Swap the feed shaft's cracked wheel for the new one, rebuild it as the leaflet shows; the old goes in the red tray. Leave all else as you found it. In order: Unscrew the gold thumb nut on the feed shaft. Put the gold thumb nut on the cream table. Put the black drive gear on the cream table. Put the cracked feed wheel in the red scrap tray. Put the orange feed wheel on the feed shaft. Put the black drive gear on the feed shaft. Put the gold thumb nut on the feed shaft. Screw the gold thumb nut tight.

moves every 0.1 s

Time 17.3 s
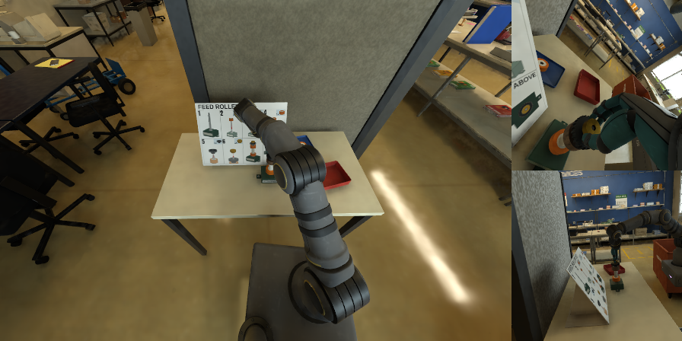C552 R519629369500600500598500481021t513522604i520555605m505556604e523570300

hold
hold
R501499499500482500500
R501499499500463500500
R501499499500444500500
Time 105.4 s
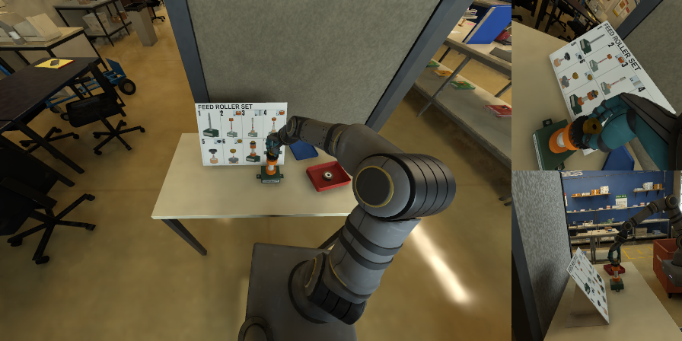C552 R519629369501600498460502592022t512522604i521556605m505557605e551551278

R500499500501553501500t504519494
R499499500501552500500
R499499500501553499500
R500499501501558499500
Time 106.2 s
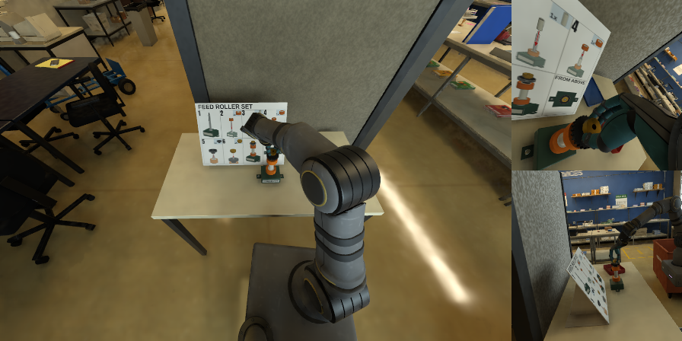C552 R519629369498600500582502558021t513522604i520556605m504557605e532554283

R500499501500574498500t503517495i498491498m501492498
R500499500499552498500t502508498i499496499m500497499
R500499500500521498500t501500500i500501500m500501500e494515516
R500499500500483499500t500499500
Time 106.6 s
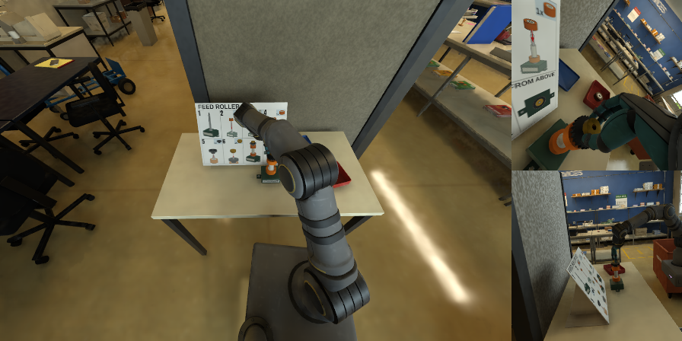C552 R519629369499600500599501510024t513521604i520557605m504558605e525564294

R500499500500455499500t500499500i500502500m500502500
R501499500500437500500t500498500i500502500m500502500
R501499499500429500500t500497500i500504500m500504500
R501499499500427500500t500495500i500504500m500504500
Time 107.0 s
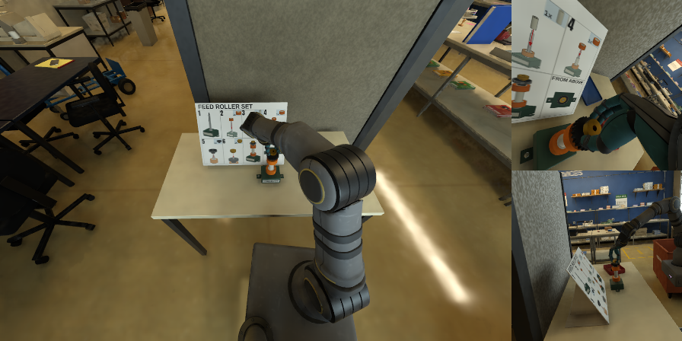C552 R519629369499600500572501570030t513518605i520560605m504561605e532555284

R500500498500427500500m501502500
R500500499500432500500t500498500m501501500
R501499500501439500500
R502498501502446500500
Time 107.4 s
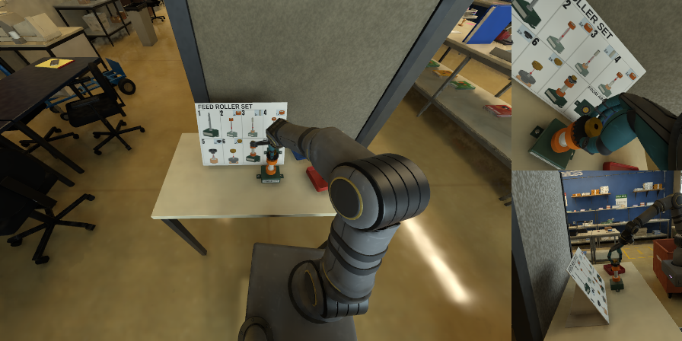C552 R518629368500600498505502600034t513516605i520562605m505563605e540550275

R502498502502448500500
R502499502501448500500e536506512
R501499503501447501500
R501498503501441502500
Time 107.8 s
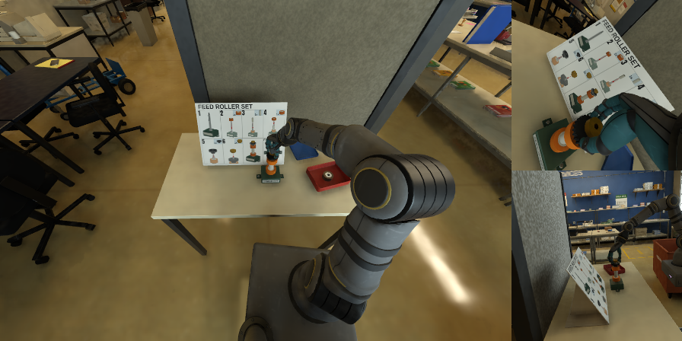C552 R519630369502600499450502586034t513516605i520562605m505563605e550551277

R500496502501435503500
R500496502500429503500
R501496501500426503500t500502500i500499500m500499500
R502498501500425502500t500506500i500495500m500495500
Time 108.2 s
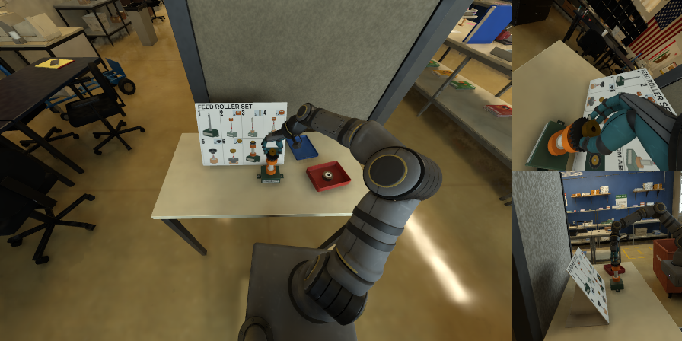C552 R518629369501600500407501536034t513516605i520562605m505562605e565562290

R503500501500426501500
R503501500499444501500t499501500i500495500m500495500
R502502500499467501500t499499500i500495500m500495500
Rt499504499i500499500m500499500
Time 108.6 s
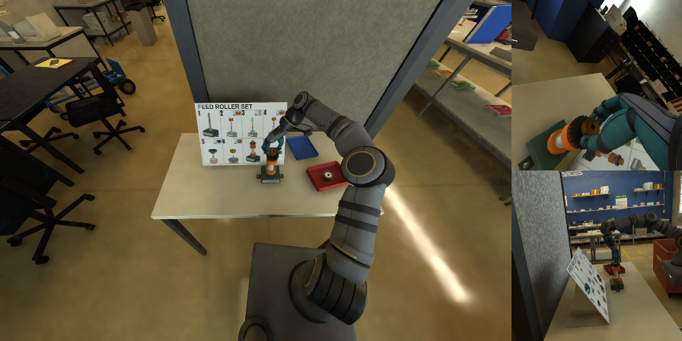C552 R519629369500600500405500469026t513518605i520557605m505556605e564576304

Rt500512498i499496499m500497499
Rt501517496i499495498m500496498
Ri499494498m500495497
Rt502516496i499492498m500493497
hold
R500499499500506500500
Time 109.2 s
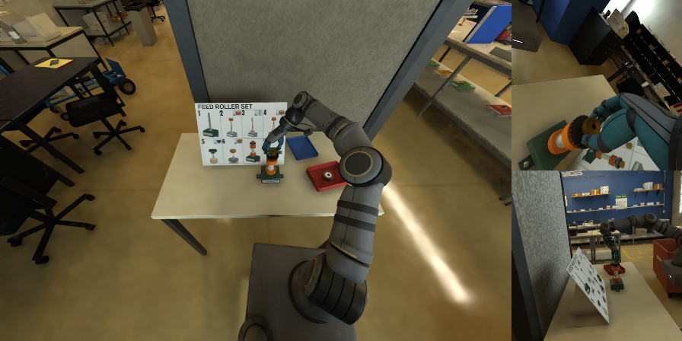C552 R519629369500600500406500467022t512521604i520556605m506556604e563577305

R500499500500515500500
R500499500500534500500
R500499500500552500500
R500499499500565500500
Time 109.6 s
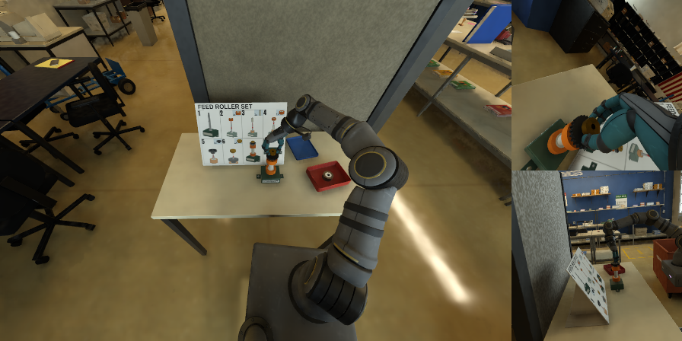C552 R518629369500600500400500496022t512521605i520556605m506555604e566571299

R500499499500571500500m499494498
R500500499500574500500t503518495i499492498m499493498
R500501499500574500500t504521494i499491498
R500500500501569500500t504522493m500492497
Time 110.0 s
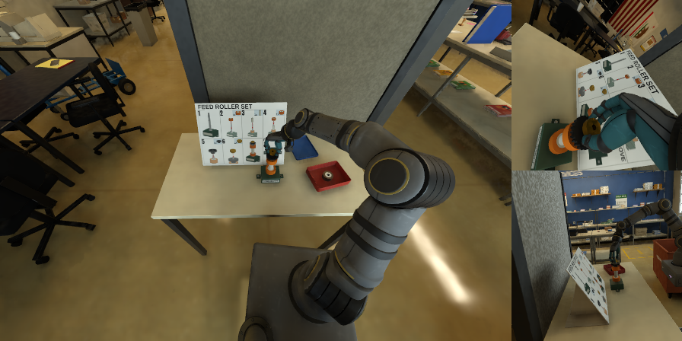C552 R518629369501600499429502570022t512521605i520555605m505555605e558555283

R500500500501561500500i498491497
R500499500501555501500
R500499500501552501500
R500499500501552500500
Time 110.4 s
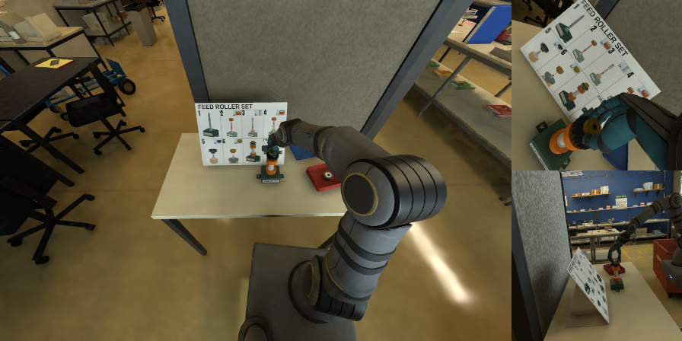C552 R519629369499600498487501599021t512522604i520556605m505557605e544550275

R500499501501554499500
R500499501501561498500t504519494m500489496
R501499501501568498500
R501499501501572498500
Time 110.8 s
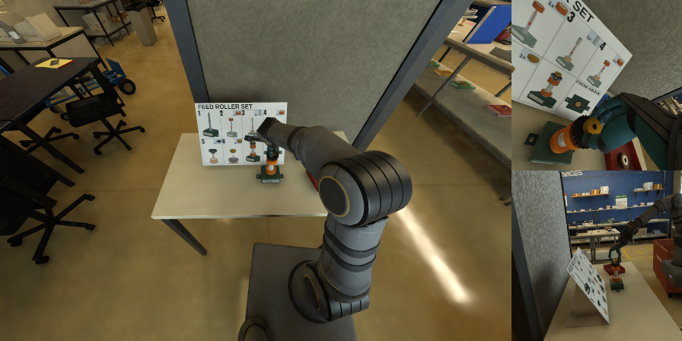C552 R519629369498600499550502587022t513522604i520556605m506557605e536551278

R500499501501574498500
R500499501500575498500
R500499500499567498500t502514496i499493498m499493498
R500499500499540498500t501504499i500498499m500498499
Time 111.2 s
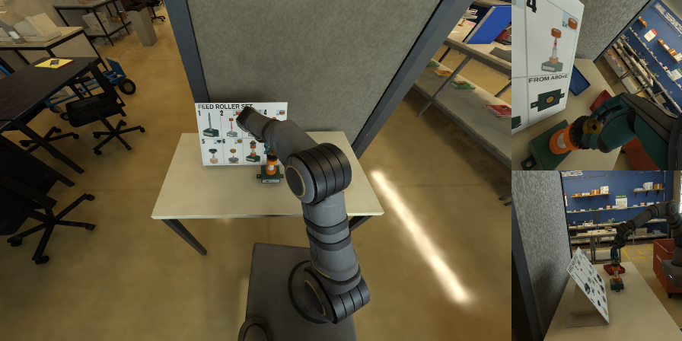C552 R519629369499600500597501523021t513522604i520556605m506556605e526561291

R500499500500506499500t500499500i500501500m500501500e499505506
R500499500500471499500t500499500i500502500m501501500
R500499500500447500500t500498500i500502500m500502500
R501499499500433500500t500498500i500503500m500502500
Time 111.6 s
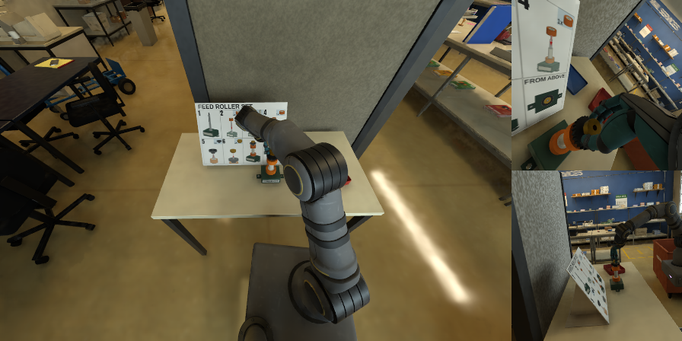C552 R519629369499600500594501534026t513519605i520558605m506559605e528559290

R501499499500428500500t500495500i500504500m500505500
R501499498500427500500t500496500i500504500
R500500499500429500500t500498500m500502500
R500499499501435500500
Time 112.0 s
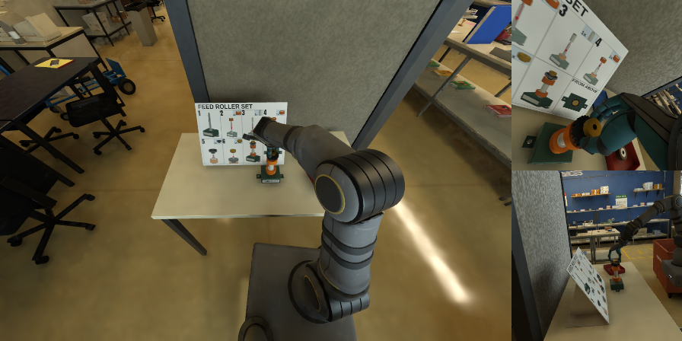C552 R519629369500600499549501587034t513516604i520561605m506563605e537551277

R501499501501442500500
R502498501501447501500
R502499502501449501500e533503507
R502499503501449501500
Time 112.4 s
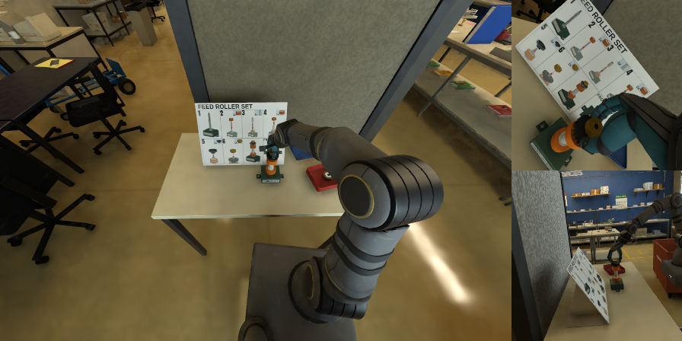C552 R518630368501600498478502597034t513516604i520562605m506562605e545550275

R501498503501446502500
R500497503501439502500
R500496502500432503500
R501495502500428503500
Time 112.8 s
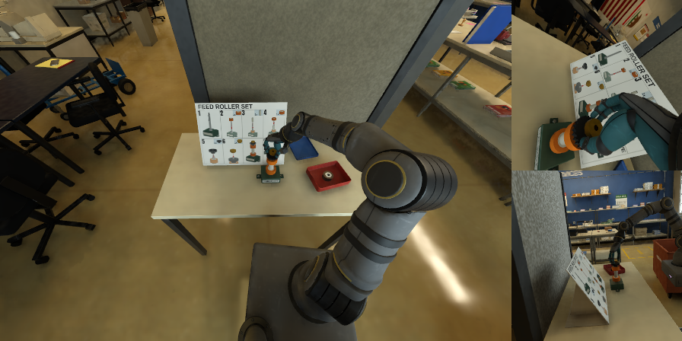C552 R518630369502600499423502564034t513516604i520562605m506562605e559556284

R502496502500426503500t500505500i500497500m500496500
R502498501499426502500t500506500i500496500m500495500
R503501500499435502500
R502502500499463501500t500499500i500496500m500495500
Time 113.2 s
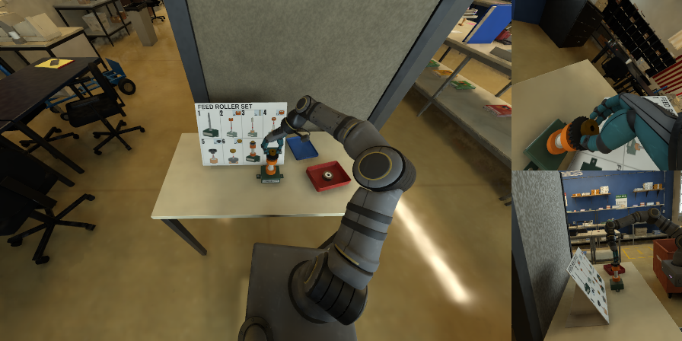C552 R518628369501600501401501488027t514519605i520559605m506558605e565572300

R501502500499497501500i500496500m500495500
R500500500499532500500
R501499499499555500500t499503499i500501500m499500500
R502499499499568500500t500512498i499498500m499498499
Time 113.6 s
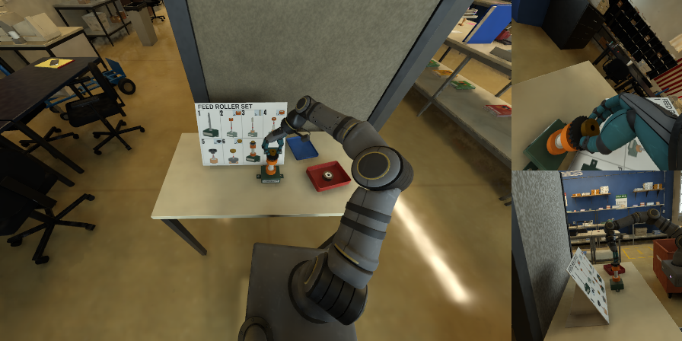C552 R518629369501600500400501503026t513517605i520556605m506555605e566569297

R502500499500573501500t501519496i499494499m499493497
R502501499500575501500t502521495i499492498m500490496
R501501499500573500500t504519494i499492497
R501501499500566500500t505520494i498490497m500489496
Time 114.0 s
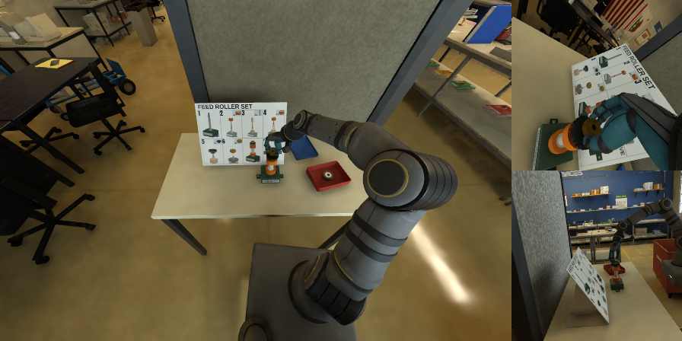C552 R519629369501600499434502575021t510522604i520555605m505555605e556554281

R500500499501559501500
R500499499501554501500m499488496
R499499499501553501500t505518495
R499500500501553500500
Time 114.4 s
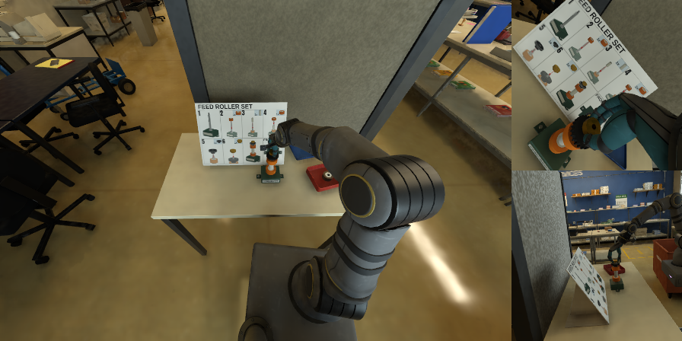C552 R519629369500600498492502600021t511523604i520556605m504555605e543549274

R499500500501557499500
R499500501501564499500
R499499501501570499500
R499499501501574498500
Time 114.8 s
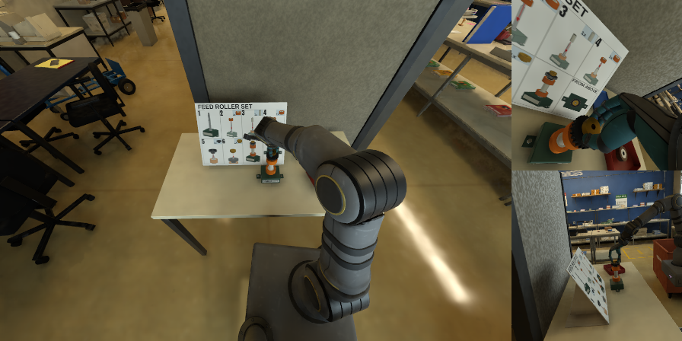C552 R519629369499600499556502583021t512522604i520556605m504554605e535552279

R499500501501575498500
R499500501500575498500
R499500500500558499500t502510498i500495499m500495498
R499500500500528499500t501500500i500501500m500499500
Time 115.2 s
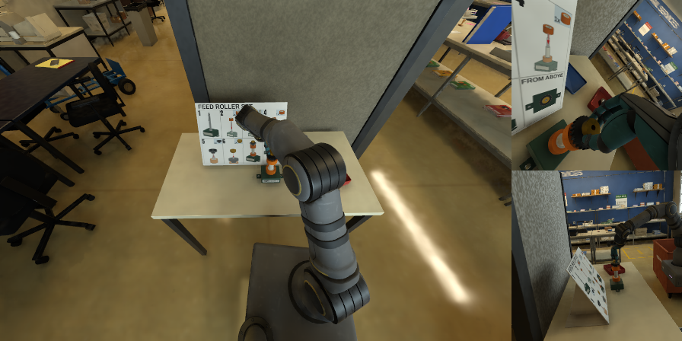C552 R519629369499600500599501517021t511521604i519556605m504554605e526563293

R499500500500491499500t501499500m500501500
R499500500500460500500t501499500i500502500m500501500
R499500500500440500500t501498500i500502500m500502500
R500499500500430500500t500497500i500503500m500502500
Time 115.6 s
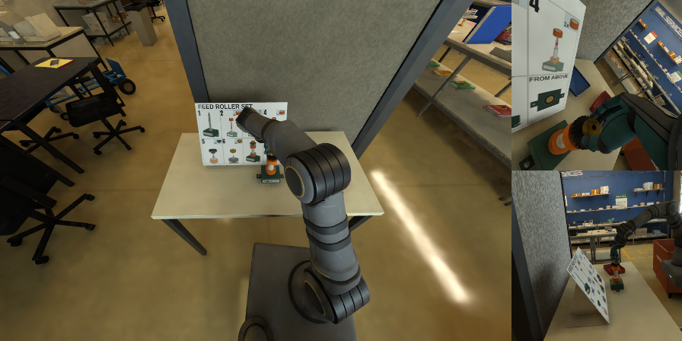C552 R519629369500600500591501542026t512519605i520558605m504557606e528558288

R500499500500428500500t500495500i500505500m501507499
R500499499500428500500t500497500i500504500
R500500499500432501500i500502500m501504500
R501499500501438501500t501500500e528491484
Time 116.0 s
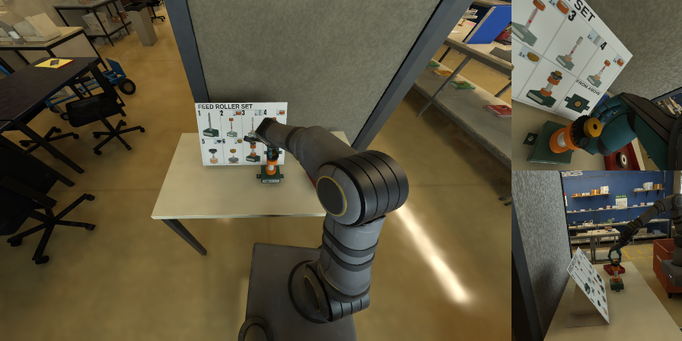C552 R518629369500600498532502595035t512516605i520563605m505563605e537550276

R502499501501445501500
R502498502502449501500
R502498503501449501500
R501498503501449502500
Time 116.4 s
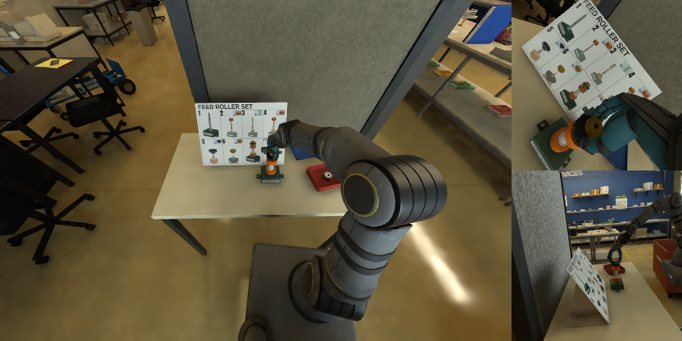C552 R519630368502600499472502596034t513516605i520563605m505563606e546550276

R501498503500443502500
R500497502500436503500
R500496502500430503500
R501496502500427503500t500501500i500499500m500499500
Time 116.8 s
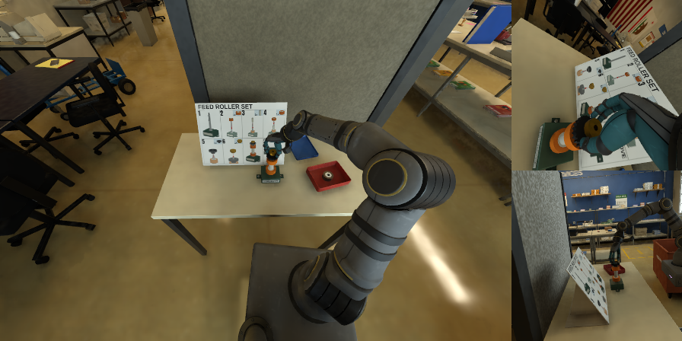C552 R518630369502600500418502557034t513516605i520563605m505563606e561557285

R501497502500426503500t500505500i500495500m500495500
R502499501499426502500
R503501500498441501500t500505500i500495500m500494500
R502502500498463501500t499500500i500495500m500494500
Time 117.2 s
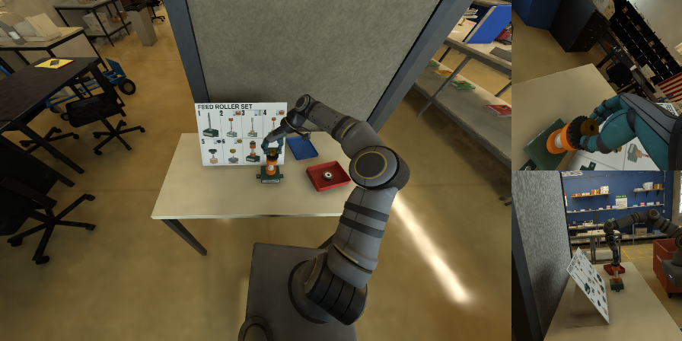C552 R518629369501600501401501488028t513518605i520558605m505559606e565574302

Rt500503499i500499499m500499499
Rt501511497i500496498m500497498
Rt501519495i499493498m500494497
Rt501519495i499491498m500492497
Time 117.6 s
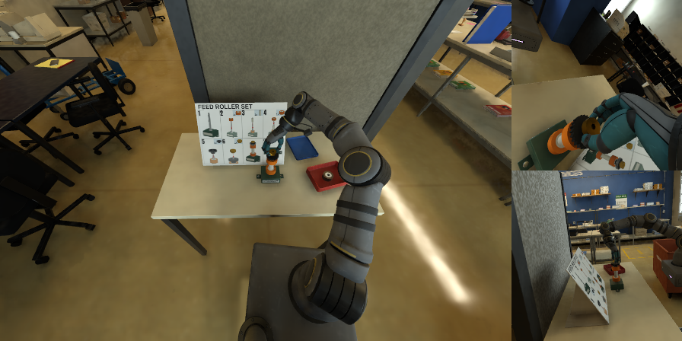C552 R519629369500600500406500466023t513521604i520557605m505556605e563578305

R500499499500502500500i499490498m500491497
R500499499500509500500t502518495i499489497
R500499499500521500500
R501499499500539500500t502519494e516471470
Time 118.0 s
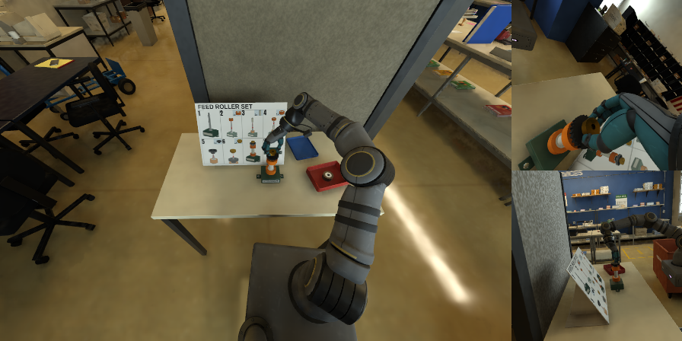C552 R518629369500600500403500474021t512521604i520556605m505554604e564576304

R500499499500556500500
R500499499500568500500
R500499499500573500500
R500500499500574500500
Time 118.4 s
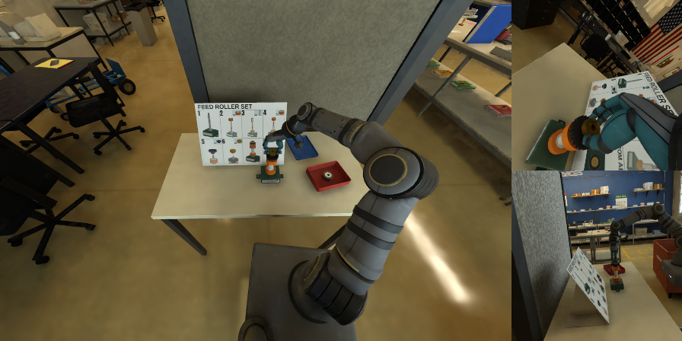C552 R518629369501600500409501541021t510521604i520555605m505554604e565561289

R501501499500573500500t506520494i498492498
R501500499501567500500
R500499499501560501500
R500499499501554501500
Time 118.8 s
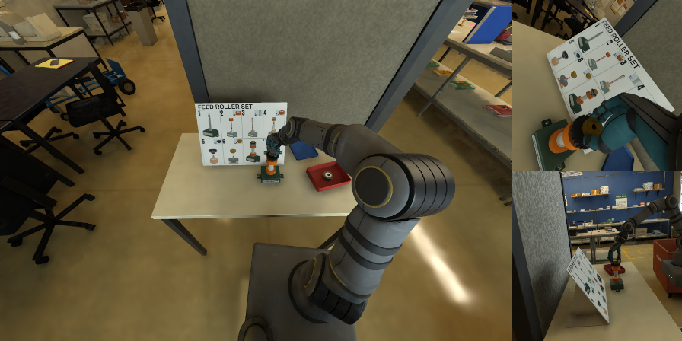C552 R519629369501600499463502593021t511522604i520556605m505555605e549551277

R499499499501552501500
R499499499501553500500t506519494i499490497
R499499500501556499500
R499499501501563498500
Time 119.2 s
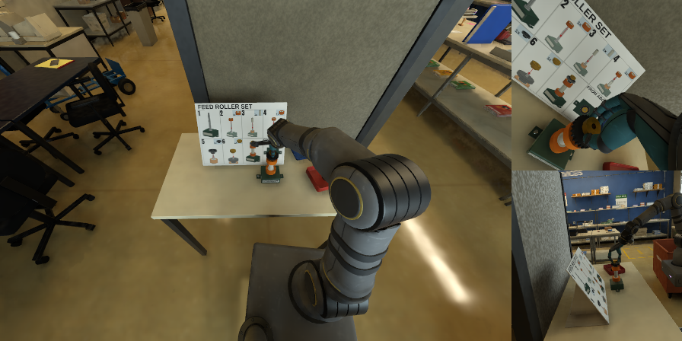C552 R519629369499600498513502599021t512523604i520557605m505555605e539550275

R499499501501569498500
R499499501501573498500
R499499501501574498500
R499499501501575498500
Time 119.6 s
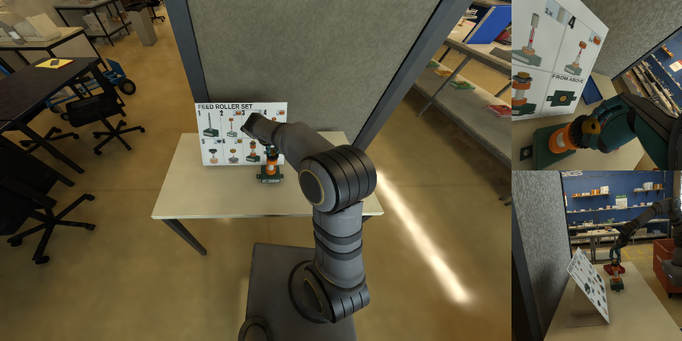C552 R519629369499600499584501554021t512522604i520556605m505555605e530556285

R499499501500560498500t503511497i499494498m500495498
R499499501500531499500t500501500i500499500m500499500
R499499501500495500500t500499500i500501500m500501500
R500499501500463500500t501499500i500502500m500501500
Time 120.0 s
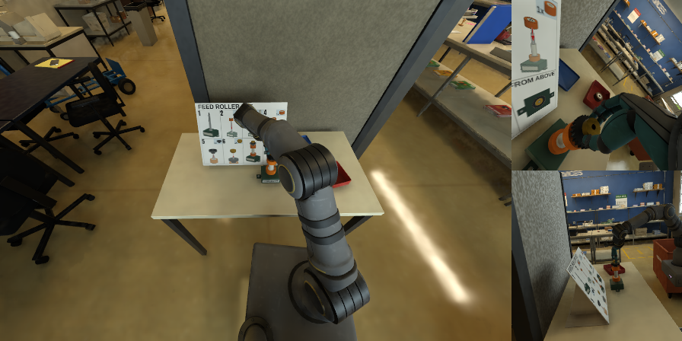C552 R519629369500600500599500512023t511521604i520557605m505556605e525563293

R500499501500441500500t501498500i500502500m500502500
R500499501500430500500t501498500i500503500m500502500
R500499499500427500500t501495500i500505500m500505500
R500500498500428500500i500504500
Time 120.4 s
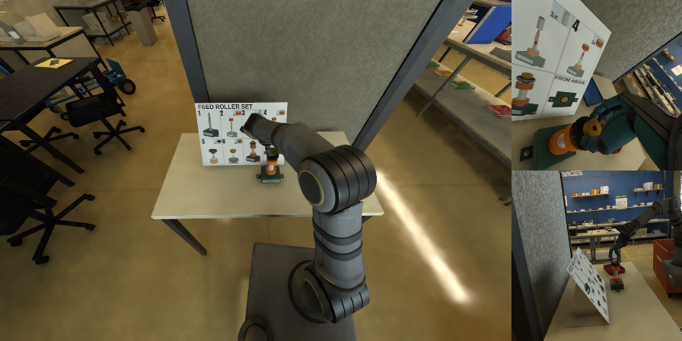C552 R519629369499600499575501566028t512519604i520560605m505558605e533554282

R500500498500431500500t500497500
R501499499501438500500t500499500
R502498501501444501500e528496493
R502498502501448501500t500501500
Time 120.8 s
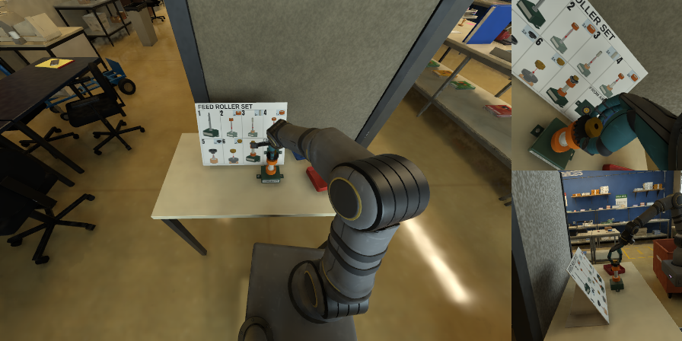C552 R518630368500600498502502600035t513515604i520563605m505563605e541550275

R502498503501449501500
R501498503501448501500
R501498502501444502500
R500497502501437503500
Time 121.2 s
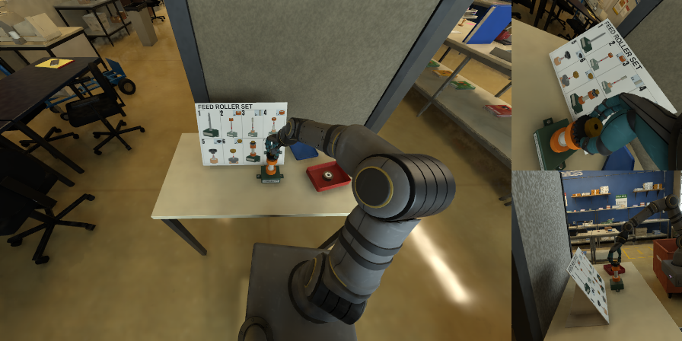C552 R519630369502600499447502585034t513516604i520563605m505563605e553552279

R501496502500430503500
R501496502500427503500
R502498501500425502500t500505500i500495500m500495500
R502499501500425502500
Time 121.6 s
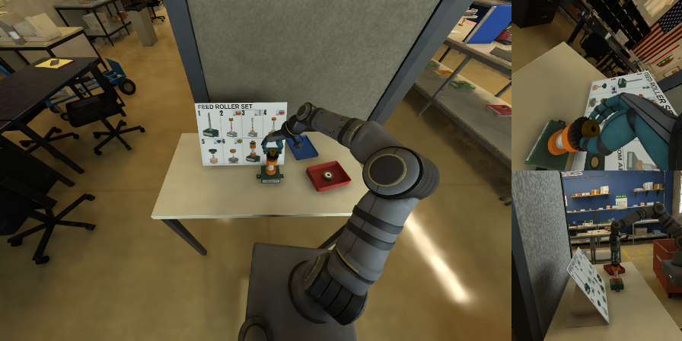C552 R518629369501600500402501522033t513517604i520562605m505562605e566565293

R503501500499442501500i500495500m500495500
R502501500499473501500t499499500i499495500m500495500
R501501499498509500500t500501500i499499500m500499500
R501500499499540500500t500508498i499497499m500497499
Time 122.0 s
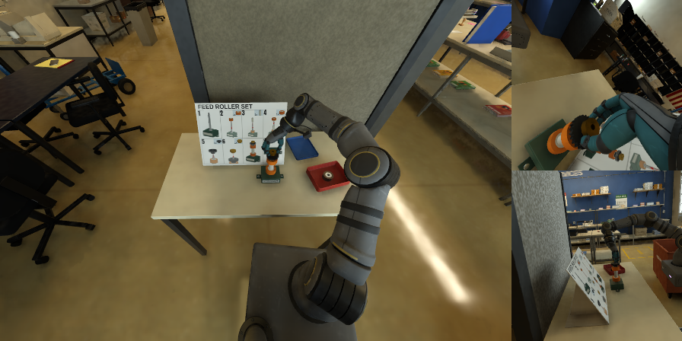C552 R518629369500600501402500479026t513518605i520557605m505556605e565574302

R501499499499560500500t501516496i499494498m500495497
R501500499500570501500t502520494i499491497m500492496
R500500499500574501500
R500501499500575500500t504520495i499491498m500493498
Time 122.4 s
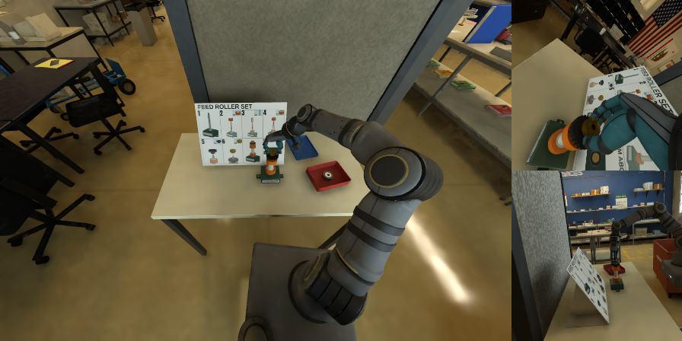C552 R518630369501600500412501548021t510521604i520555605m505554604e563560288

R500500499500571500500
R500499499501564500500t506519495
R500499499501557501500
R499499499501553501500
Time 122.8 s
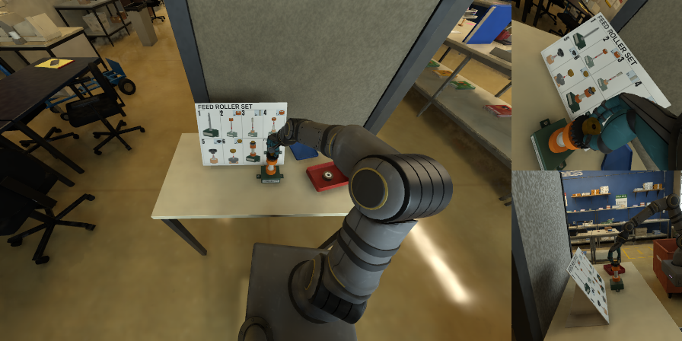C552 R519630369501600499468502595021t511522604i520556605m505555604e547550276

R498500499501553501500
R498499500501554500500
R498499501501559499500i498489497m500491497
R499499501501565499500
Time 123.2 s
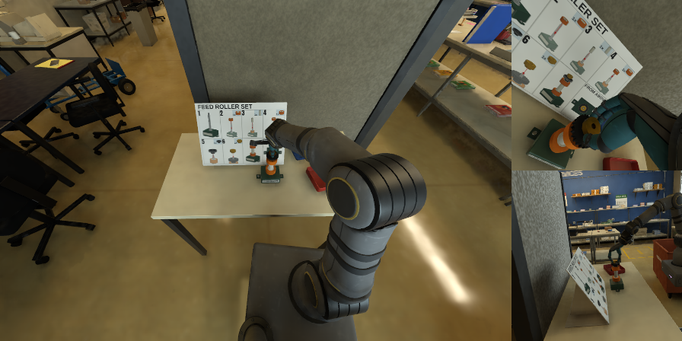C552 R519629369499600498527502596021t511523604i520557605m505555605e538550276

R499499501501571498500
R499499501501574498500
R499500501501575498500
R499500501500573498500t504516495i499491497m499494497
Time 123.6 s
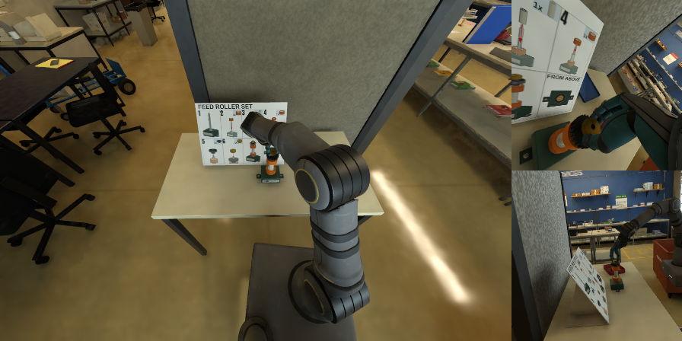C552 R519629369499600500588501547021t512522604i519556605m505555605e529557287

Rt502507498i500497499m500497499
R499500501500517499500t501500500i500501500m500501500e495513514
R499499501500480500500t501499500i500502500m501501500
R500499501500453500500t501499500i500502500m500502500
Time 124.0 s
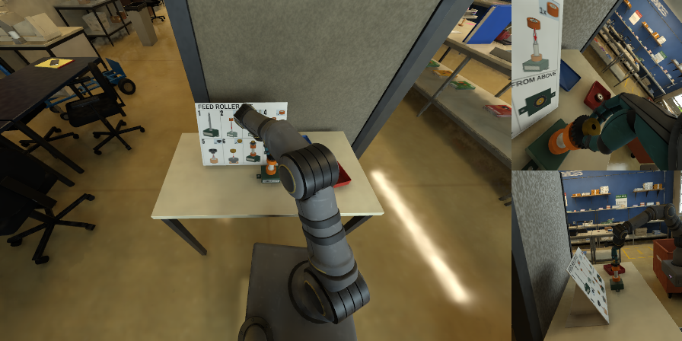C552 R519629369500600500599500516024t511520604i520557605m505556605e526563293

R500499501500436500500t501498500i500502500m500502500
R500499500500429500500t501496500i500504500m500504500
R500500499500427500500t501496500i500504500m500505500
R500500498500428500500
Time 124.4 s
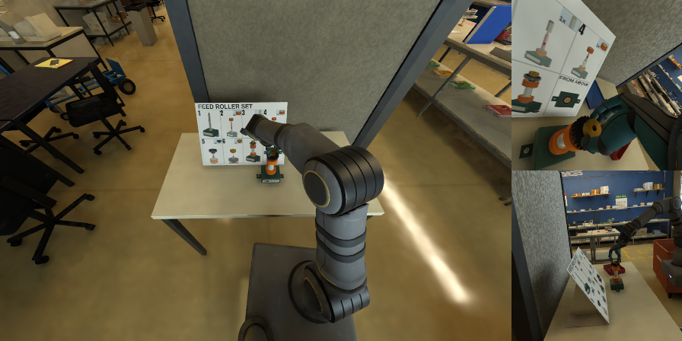C552 R519629369500600499562501578031t512517604i520561605m505560605e534553281

R500499499501434500500t500499500m500502500
R500499500501441501500
R501498501501447501500
R502499502501449501500e532501505
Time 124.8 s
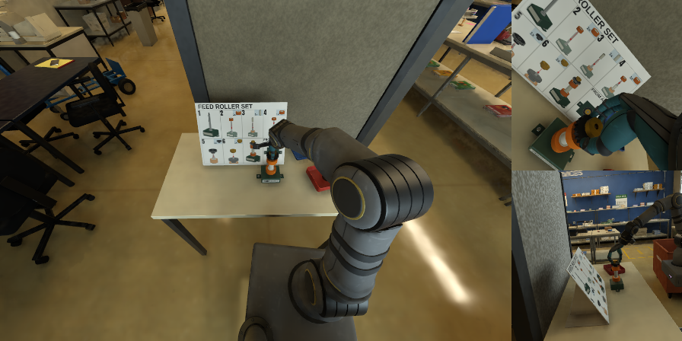C552 R518630368501600498496502600034t512516604i520562605m505563605e542550275

R502498503501449501500
R502498503501447502500
R501497502500441502500
R500496502500434503500
